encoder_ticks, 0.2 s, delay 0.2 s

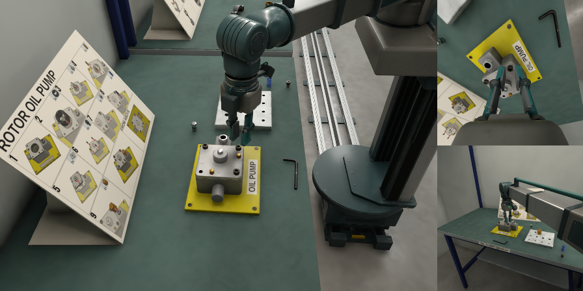R joints -51 96 155 155 0 -95 -7, 533 596 964, 1 0 -100, -85 52 -1, 18. Torso joints 627. Base. Camera 502 1197 1477, 10 -74 -67, -99 -10 -3
1467,3135,155,155,2044,965,1965,18,627,0,0,2048

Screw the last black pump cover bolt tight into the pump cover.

1467,3139,155,155,2044,962,1964,18,627,0,-1,2048
